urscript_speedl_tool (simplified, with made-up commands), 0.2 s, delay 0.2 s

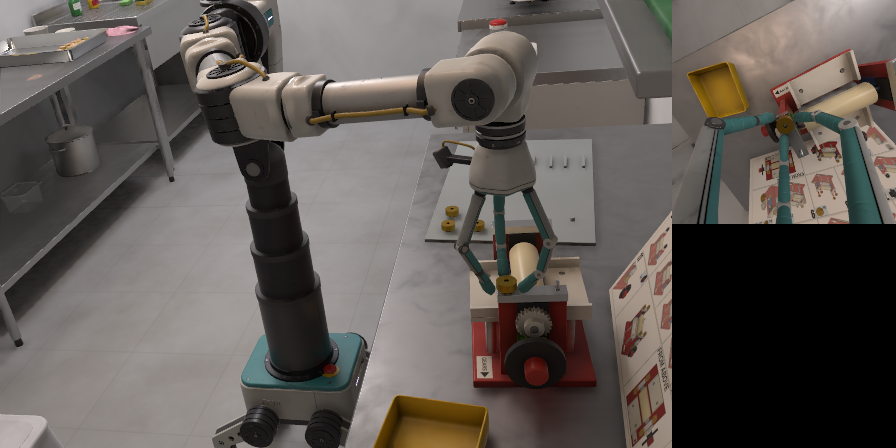R 155 553 841, 0 100 0, 91 0 42, 35, tips 0 -23 199, 21 12 200, -21 12 199. Base. Camera 727, -6 46 89, 99 13 0

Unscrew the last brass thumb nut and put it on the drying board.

speedl(in_tool([-0.002, -0.001, 0.001, 0.02, -0.01, 0.10]), a=5)
rq_move(220)
set_thumb([0.000, 0.011, 0.002])
set_index([0.000, 0.000, 0.000])
set_middle([0.005, -0.004, 0.002])
set_base([0.000, 0.000, 0.00])
